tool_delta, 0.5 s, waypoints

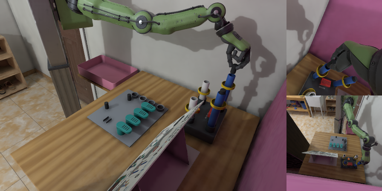R 381 354 665, 7 99 -7, 78 -10 -61, 13, tips 15 32 124, 23 60 125, 6 59 126, -10 43 56. Base. Camera 662, 0 61 79, 100 0 0

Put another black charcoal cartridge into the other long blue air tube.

R500499510500500501487t502518494i498491497m500490496r500499501 B500500500
